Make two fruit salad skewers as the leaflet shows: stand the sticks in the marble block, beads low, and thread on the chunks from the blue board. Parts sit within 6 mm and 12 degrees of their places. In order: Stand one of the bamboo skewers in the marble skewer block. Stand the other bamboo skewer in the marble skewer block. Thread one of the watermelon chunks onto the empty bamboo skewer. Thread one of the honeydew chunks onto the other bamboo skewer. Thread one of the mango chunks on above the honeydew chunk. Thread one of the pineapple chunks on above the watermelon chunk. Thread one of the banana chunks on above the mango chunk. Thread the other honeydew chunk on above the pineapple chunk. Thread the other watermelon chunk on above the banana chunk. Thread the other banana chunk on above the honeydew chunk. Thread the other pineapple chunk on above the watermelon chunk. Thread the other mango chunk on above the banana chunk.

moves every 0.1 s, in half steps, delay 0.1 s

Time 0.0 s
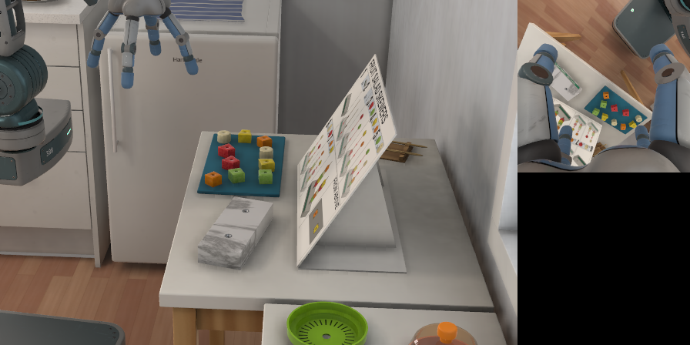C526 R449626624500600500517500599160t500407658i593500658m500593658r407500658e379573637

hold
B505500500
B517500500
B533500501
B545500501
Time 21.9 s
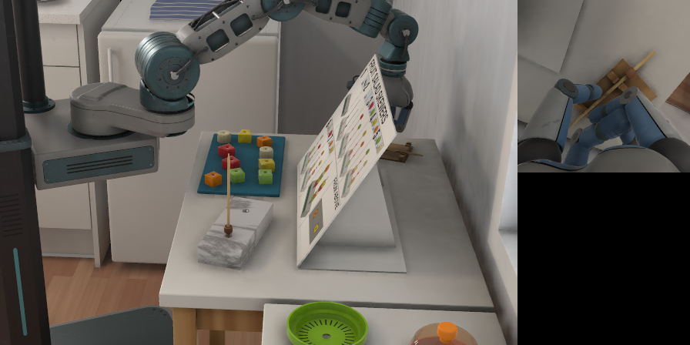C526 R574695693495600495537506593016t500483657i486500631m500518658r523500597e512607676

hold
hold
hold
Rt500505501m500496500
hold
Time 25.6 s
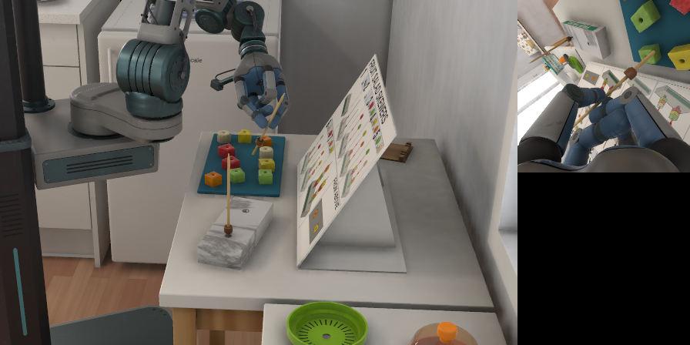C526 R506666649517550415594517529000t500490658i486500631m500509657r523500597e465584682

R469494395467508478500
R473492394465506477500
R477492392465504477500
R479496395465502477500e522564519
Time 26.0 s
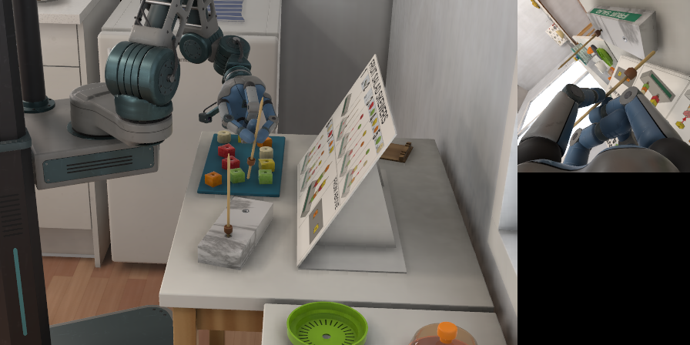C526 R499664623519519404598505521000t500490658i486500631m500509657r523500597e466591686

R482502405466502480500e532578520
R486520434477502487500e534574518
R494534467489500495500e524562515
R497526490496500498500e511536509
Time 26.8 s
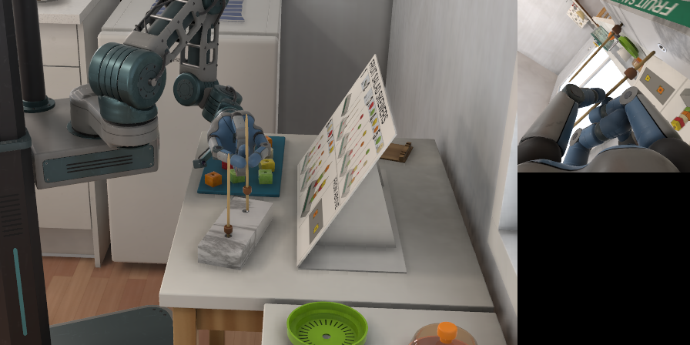C526 R497669610519503402598500519000t500490658i486500631m500509657r523500597e473608690

R500500504509498505500
R500500502510498503500
R500500502508500503500
hold
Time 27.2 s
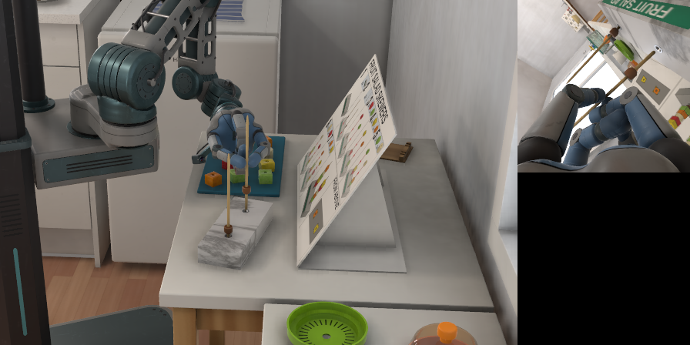C526 R497669611520510403598501520000t500490658i486500631m500509657r523500597e471603687

hold
hold
R500504500
R500506498
R500510498
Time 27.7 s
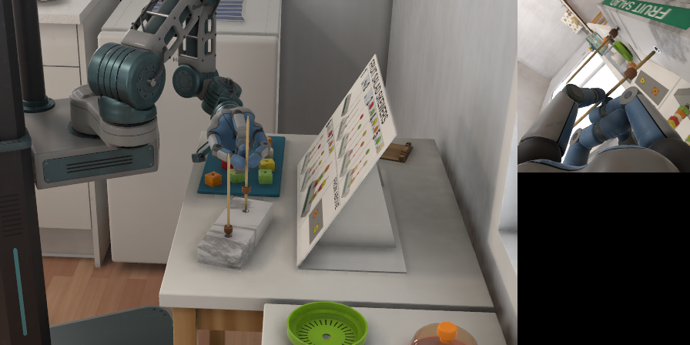C526 R497669611520510403598501520000t500490658i486500631m500509657r523500597e471603687

R500514500
R500522502500500498500
R500526502
R500526500
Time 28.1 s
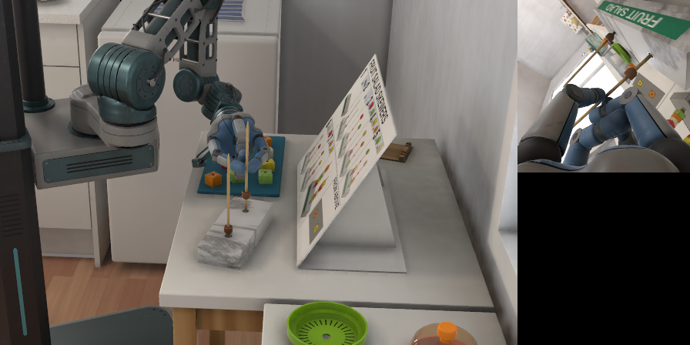C526 R497674611520510402598501520000t500490658i486500631m500509657r523500597e473608689

R500522500
R498512500
R498504500
hold
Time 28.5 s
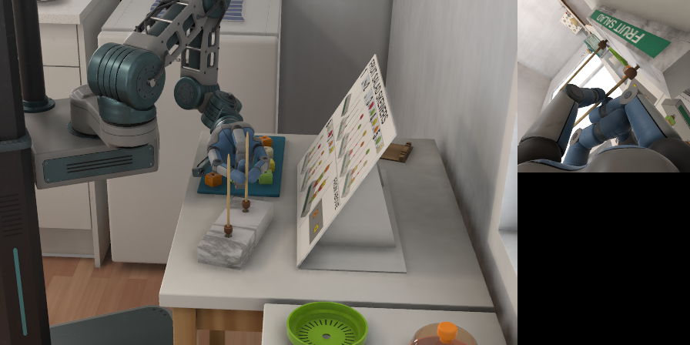C526 R497677611520510403598501520000t500490658i486500631m500509657r523500597e474610690

hold
Rt500495500m500504500
R500500500500502500500
Rt500495500m500504500
Rt500495499m500504500
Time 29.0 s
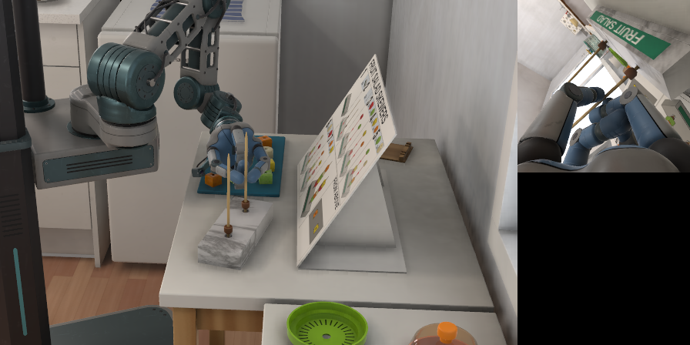C526 R497677611519510402598501519007t500486658i486500631m500512657r523500597e474610690

Rt500495500m500504500
Rt500497500m500504500
Rm500504501
hold
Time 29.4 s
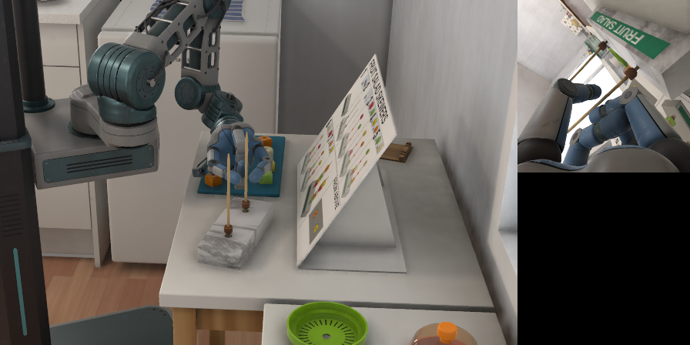C526 R497677611519510402598501519015t500482657i486500631m500516657r523500597e474610690

hold
R495492526t500489500i535500524m500512500r463500553
R491488553501498504500r450500559
R494488562509498521500i537500520
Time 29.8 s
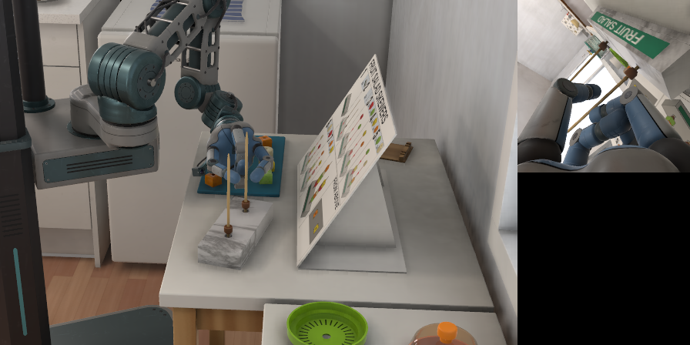C526 R496676614519511402598501519026t500477657i503500646m500522658r519500611e470608693

R499490554519496541500t500497500i516500505m500504500r466500527
R506494545526494554500i510500503r483500509e476420449
R509498537529490560500e478426431
R510500532531486560500e483434427
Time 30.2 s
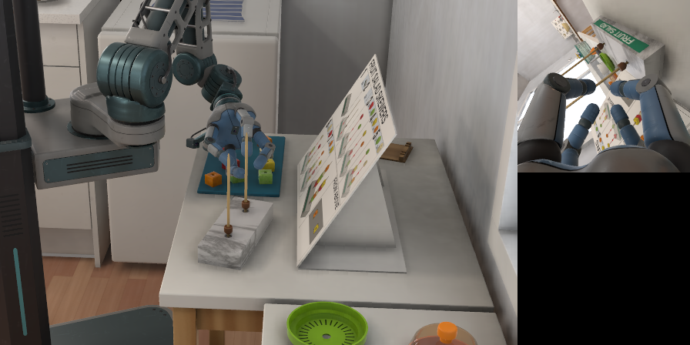C526 R496675627516534408590532528038t500471657i528500657m500528658r473500657e465592684

R510500533531482558500r498500501e479444429
R509500537533480555500e477452429
R509498539538480551500
R510500550547490542500
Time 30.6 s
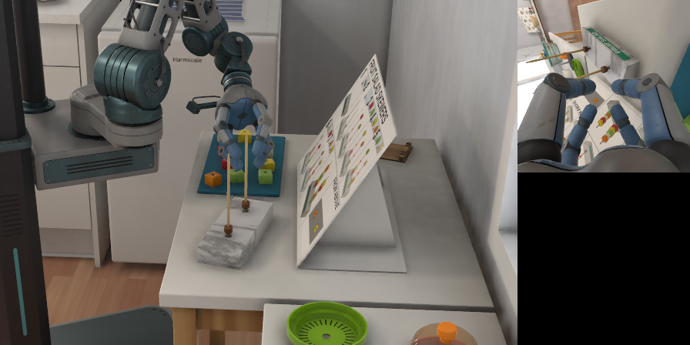C526 R498676634509559420570554547038t500471657i529500657m500528658r472500658e461581668

R508502564551506531500
R503500569544528516500
R498502566537542509500
R493502558538520519500
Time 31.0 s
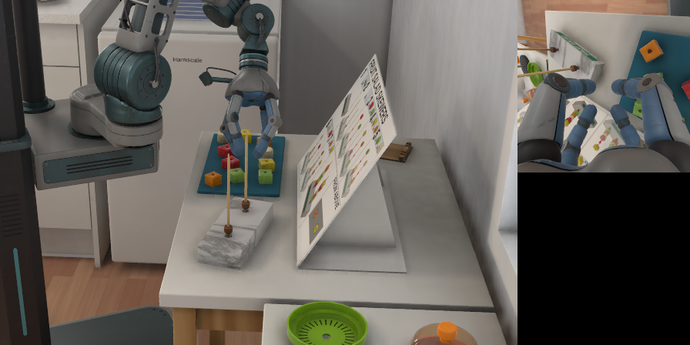C526 R499676648490582444565548559038t500471657i529500657m500529658r471500658e460578659

R490502547544488532500
R490500535546466534500
R493502527544458532500
R493502521543452526500
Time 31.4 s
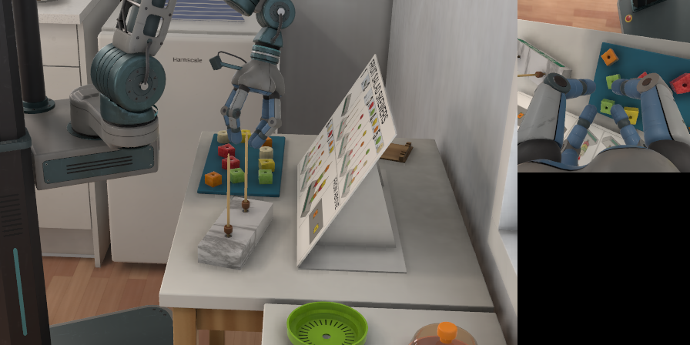C526 R496677659474592471544538582038t500471657i529500658m500529658r471500658e459577653

R494502519544450522500
R492500517544448520500
R492502517544448518500
R492504517545448514500
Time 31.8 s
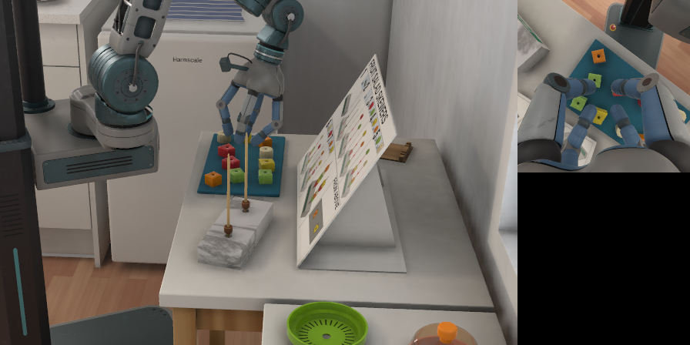C526 R495677663468594490504512599038t500471657i529500658m500529658r471500658e458577648

R492502515545448512500
R492502515545448508500
R492504517546448506500
R492510517546450504500
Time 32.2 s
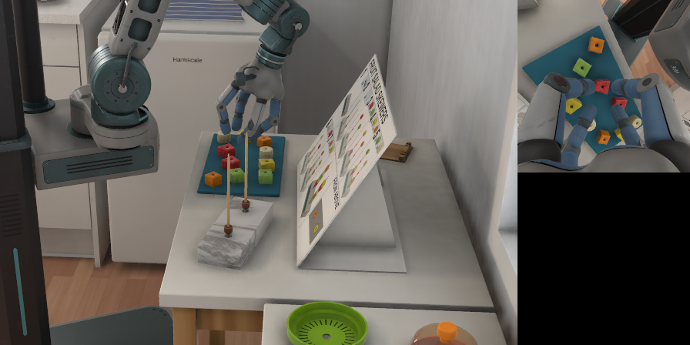C526 R494677667464593505470483594038t500471657i529500658m500529658r471500658e460578644

R494520515544454501500
R495534509532468500500
R497544506518484500500e523524493
R498532504
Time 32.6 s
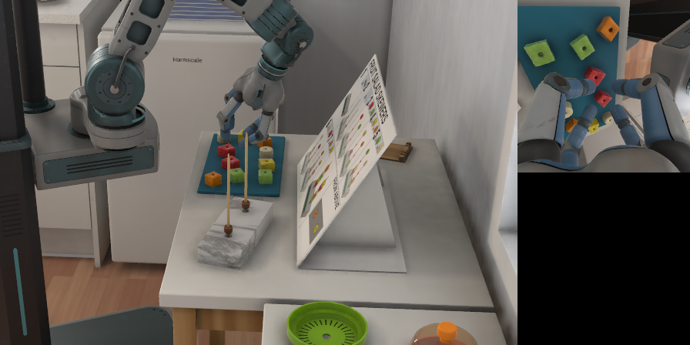C526 R492682670460590519445460573038t500471657i529500658m500529658r471500658e466582642

R498512500502498500500
hold
hold
Rt500509500i509500500m500509500r507500501
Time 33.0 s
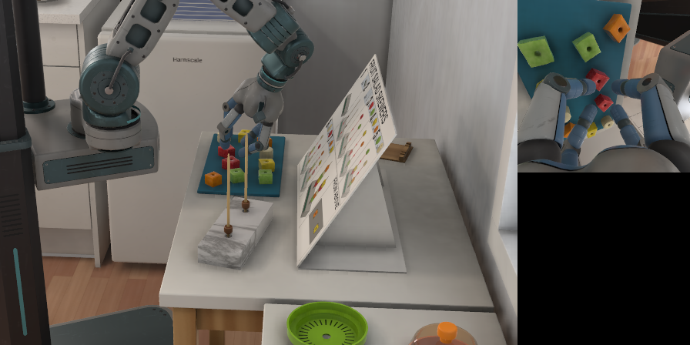C526 R492685670459589520444458571038t500471657i529500658m500529658r471500658e466583642

Rt500513500
Rt500521493i509500500m500509500r507500501
Rt500526485i507500500m500510500r508500500
Rt500525483m500511500r509500499
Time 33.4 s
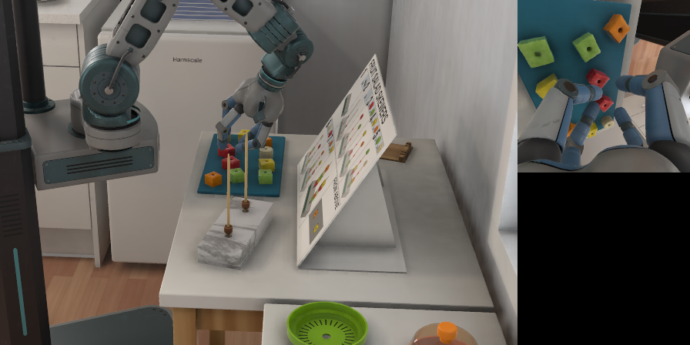C526 R492685670459589520444458572024t500498648i539500658m500540658r480500659e466583642

Rt500522483m500511500
Rt500518485m500509500
Rt500516486
Rt500514486
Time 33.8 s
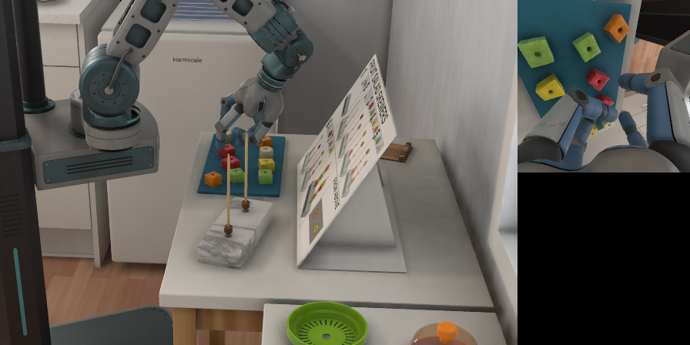C526 R492685670459589520444458572010t500521629i541500658m500550658r486500658e466583642

Rt500510490
hold
hold
R502516502500498500500
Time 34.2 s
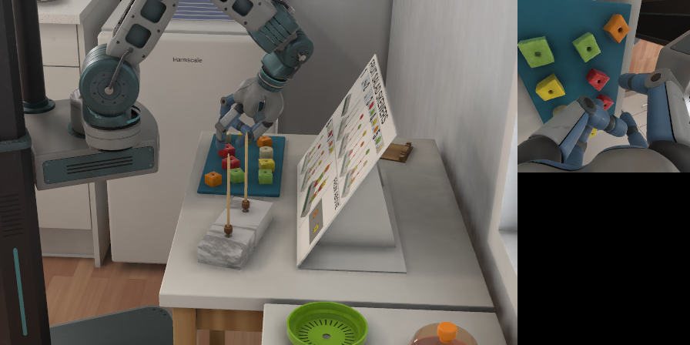C526 R492685670459589520444458572003t500528621i541500658m500551658r486500658e466583642

R504532502500496500500
R504532502
R502526500
R500526500
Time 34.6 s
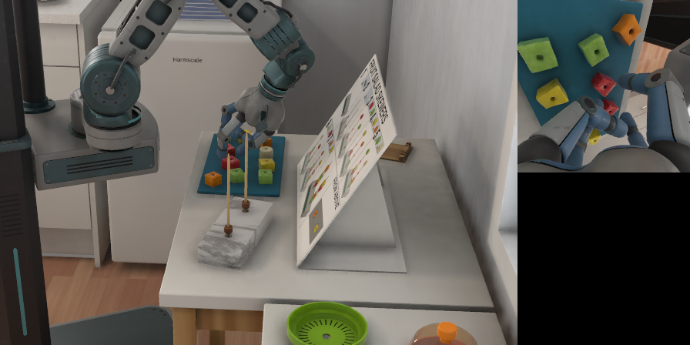C526 R493691671459589519443458570003t500528621i541500658m500551658r486500658e470585643

R500528500
R500520500
R500510500
hold
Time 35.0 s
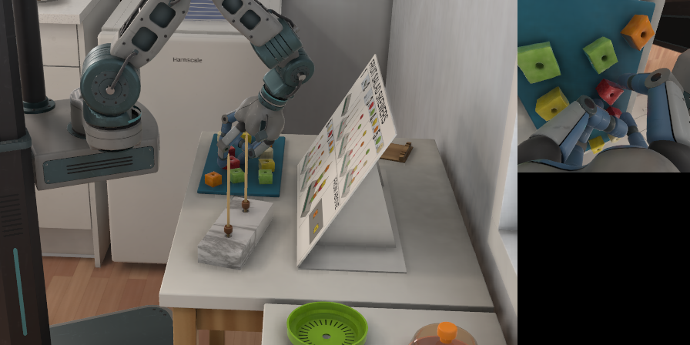C526 R493695671459589519443458570003t500528621i541500658m500551658r486500658e472587644

hold
R498502500i494500501
Rr510500495
Ri494500500
Ri493500499
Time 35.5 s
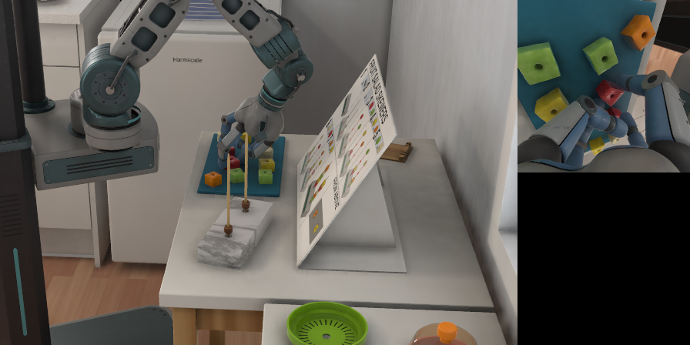C526 R493696670459589519443458571003t500528621i536500658m500551658r493500655e472587644

Ri493500499
Ri491500498r504500497
Ri490500498
Ri489500497
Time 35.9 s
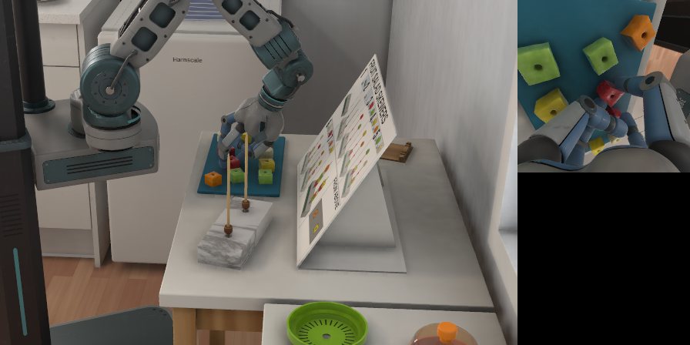C526 R493696670459589519443458571003t500528621i533500658m500551658r493500654e472587644

hold
Ri489500497
hold
hold
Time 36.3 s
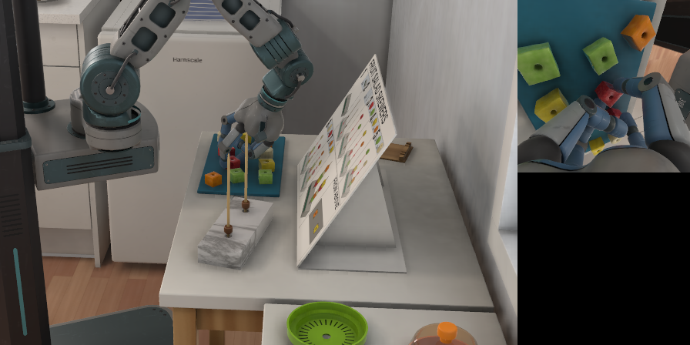C526 R493696670459589519443458571003t500528621i531500658m500551658r491500655e472587644

R500470500
R500440498498502500500
R499430490488518500500
R498434482477534503500
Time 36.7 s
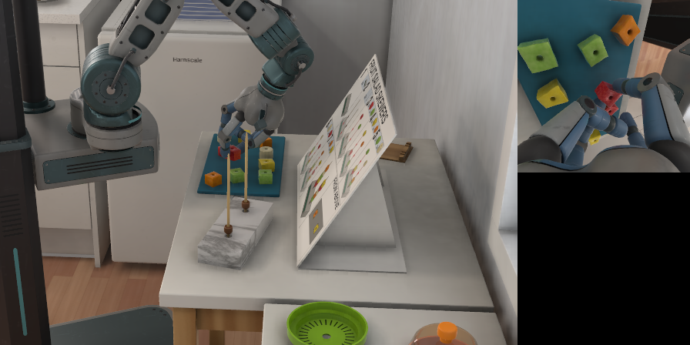C526 R493684669461590517449463578003t500528621i531500658m500551658r491500655e466582643

R498446471469548504500
R496458467465558504500
R496464465464562501500
R498466466464562499500
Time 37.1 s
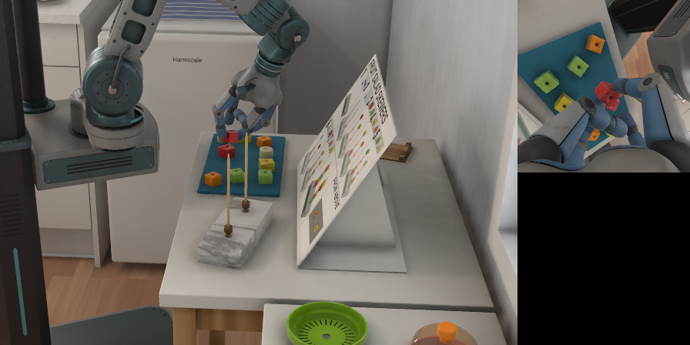C526 R492676663465593511483482597003t500528621i531500658m500551658r491500655e457577642

R496466465466562500500
R496466465466562498500
R498466466466564496500
R496466465468564496500
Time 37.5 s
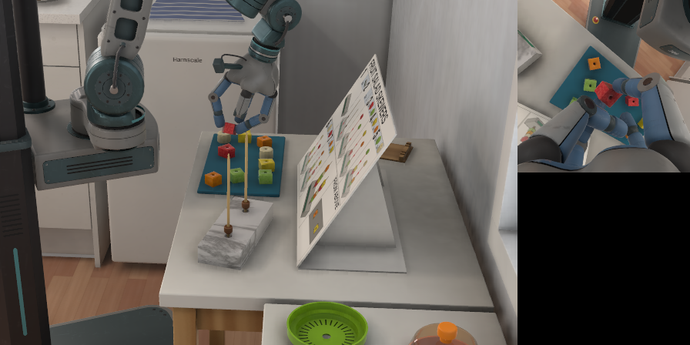C526 R492668655470595503530506595003t500528621i531500658m500551658r491500655e448575641

R496468465468564494500
R496468465469564492500
R496466465471564490500
R498466466473564489500
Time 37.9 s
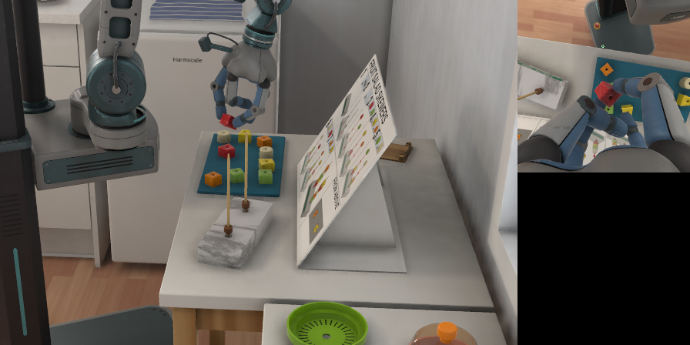C526 R491660646476597495575522562003t500528621i531500658m500551658r491500655e440573640

R496466467473564489500
R498466468473564487500
R498466466473564487500
R496468465474564485500
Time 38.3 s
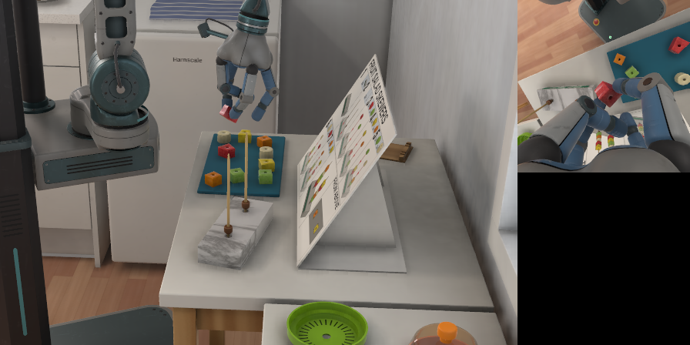C526 R490654639481597488595521521003t500528621i531500658m500551658r491500655e435573640

R498468468474564483500
R498468468476564481500
R498470466478564479500
R496472465478564479500
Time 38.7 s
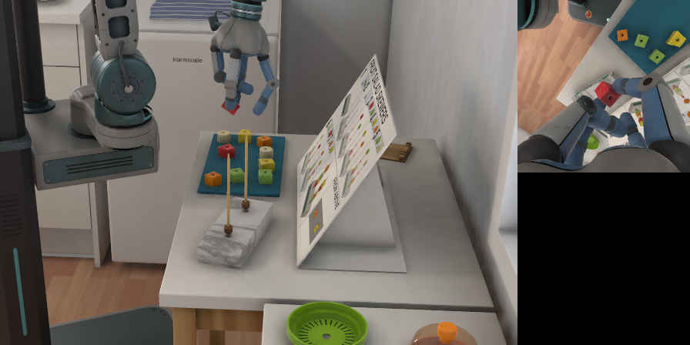C526 R490647632487597480595507471003t500528621i531500658m500551658r491500655e433573639

R496476465478564479500
R498480466479564477500
R499484464481564475500
R499488464483564474500
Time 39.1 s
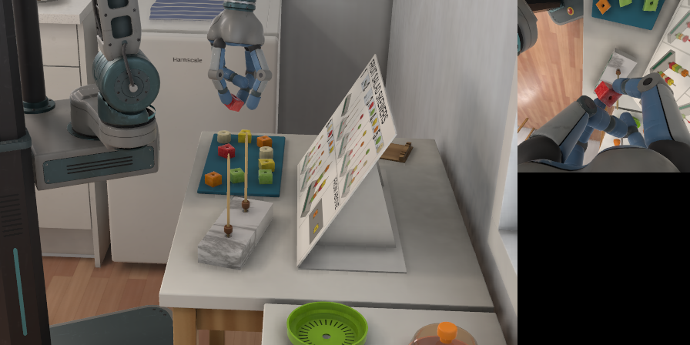C526 R489642624492596472570485430003t500528621i531500658m500551658r491500655e433574639

R498494466483562472500
R498498466484562470500e477496489
R496502465486562468500
R494506465488562466500
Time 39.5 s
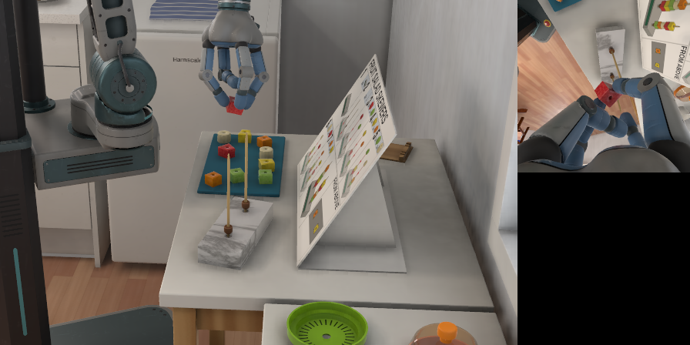C526 R488641616497593463525465410003t500528621i531500658m500551658r491500655e429573637

R498512466488560464500
R498514468490558465500
R495514473494548471500
R498512482495534477500
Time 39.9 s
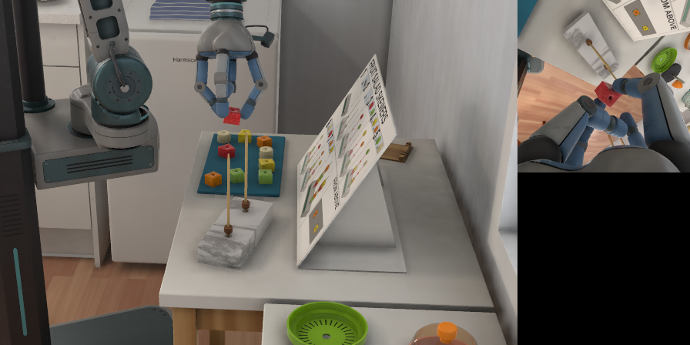C526 R488644609503590457477458412003t500528621i531500658m500551658r491500655e423574636

R499506490498518488500
hold
hold
hold
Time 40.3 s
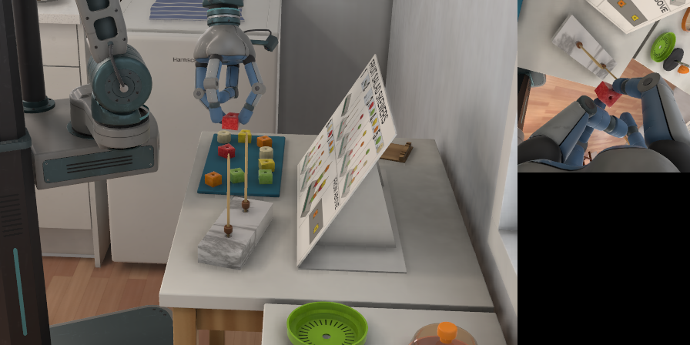C526 R488645607504589456468459415003t500528621i531500658m500551658r491500655e422574636

R521504509500506502500
R538506517500510504500
R538508517499510506500
R521510509
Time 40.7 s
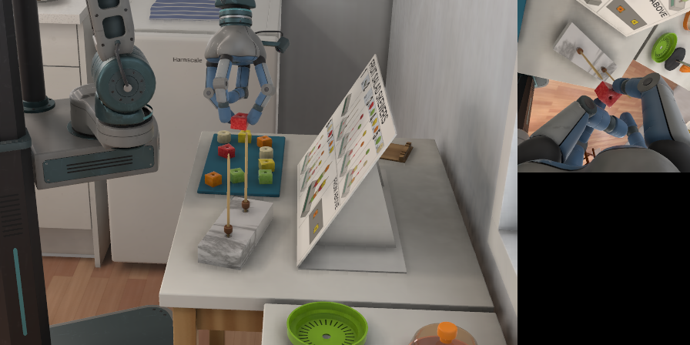C526 R494646610498589455464458417003t500528621i531500658m500551658r491500655e432573639

R508516503500504500500
R504522500
R502530500
R500540500
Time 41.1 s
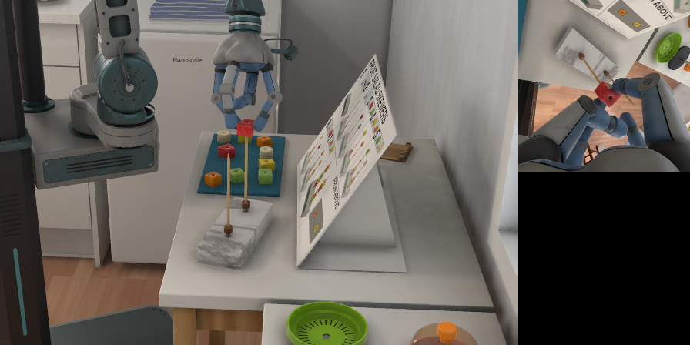C526 R495651610498589455463458417003t500528621i531500658m500551658r491500655e434573640

R500558500
R500574498
R500582498e523502497
R500584502
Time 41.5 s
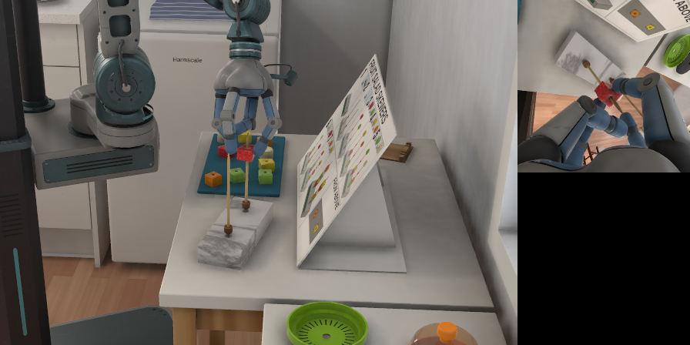C526 R495666610497589455463457418003t500528621i531500658m500551658r491500655e438573640

R496584501
R502580502
R500558500
R498532500
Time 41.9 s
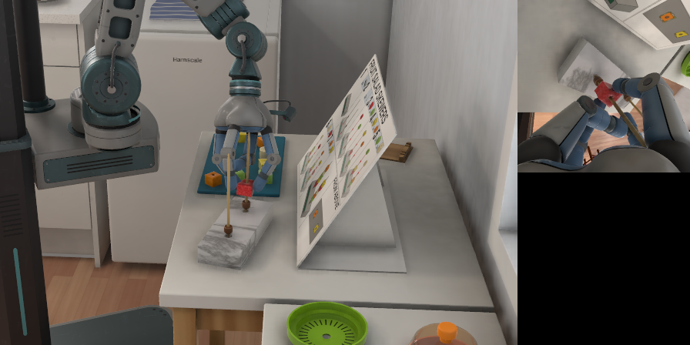C526 R495682610497589455463457417003t500528621i531500658m500551658r491500655e447575641

R498514500
R500504500
hold
hold
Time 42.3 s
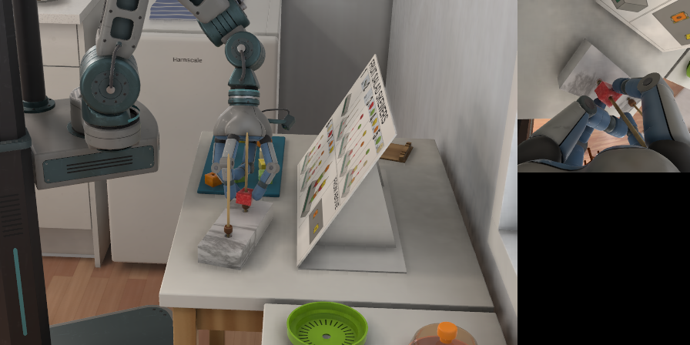C526 R495684610498589455463458417003t500528621i531500658m500551658r491500655e448575641

Ri506500500r496500500
Ri504500499
Ri504500499r496500500
Ri505500500r496500501
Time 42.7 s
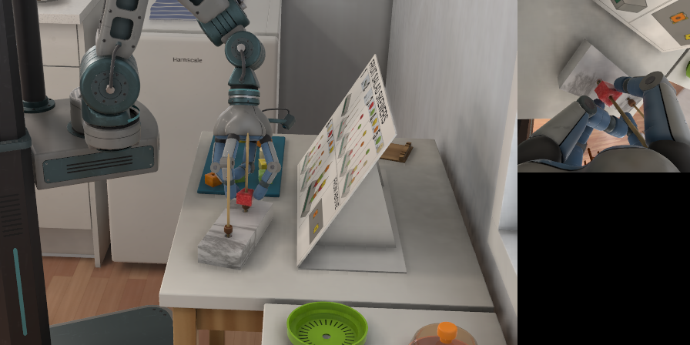C526 R495684610498589455463458417003t500528621i535500657m500551658r487500655e448575641

Ri507500500r498500502
Ri505500500r500500502
Rr501500501
Ri501500500r501500501
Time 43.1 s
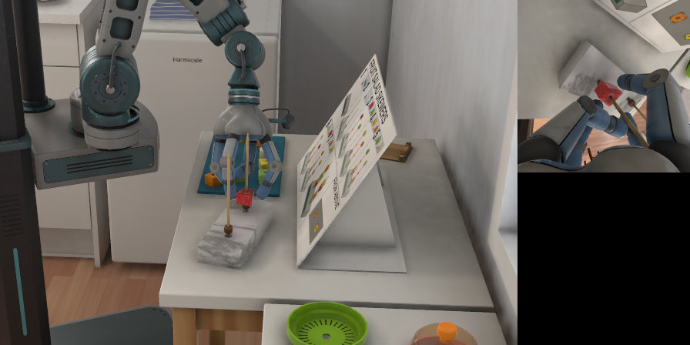C526 R495684610498589455463458417003t500528621i540500658m500551658r486500657e448575641

hold
hold
R500472500
R500440500
R500412500
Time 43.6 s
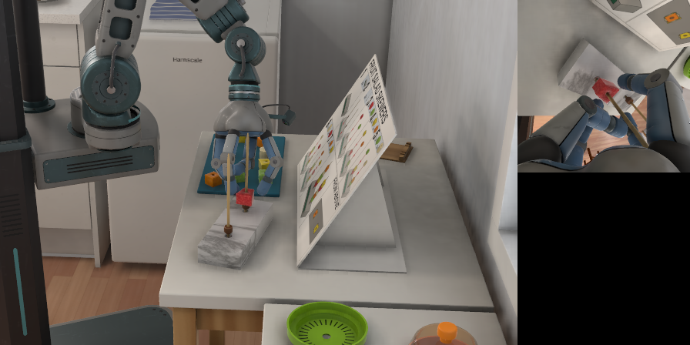C526 R495677610499589455463458417003t500528621i540500658m500551658r486500657e443574641

R500398500
R500392500
R500392502500498502500
R499400508503490504500
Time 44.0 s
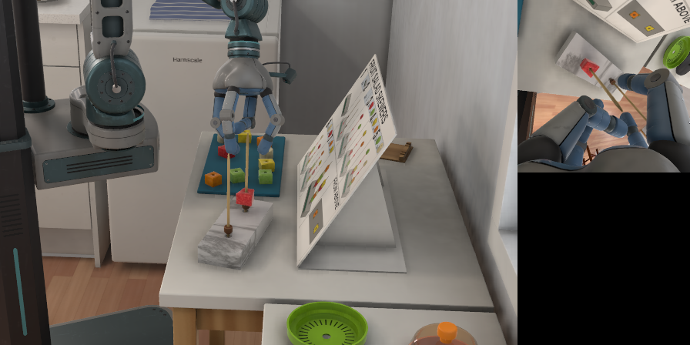C526 R495655610500590456464459416003t500528621i540500658m500551658r486500657e433573639

R498414514507480509500
R499450526512462514500
R499484536516444514500
R497498538519436512500
